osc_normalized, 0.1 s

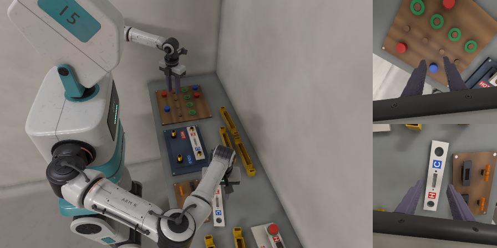R 484 -156 52, 0 0 -100, -100 9 0, 56. L 355 429 108, 0 0 -100, 75 -66 0, 39. Base. Camera 325 -643 991, 6 68 -73, 99 -10 -2

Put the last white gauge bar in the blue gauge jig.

[0.000, 0.000, 0.000, 0.000, 0.000, 0.000, 0.12, 0.000, 0.000, 0.000, 0.000, 0.000, 0.000, 0.39, 0.000, 0.000, 0.000]
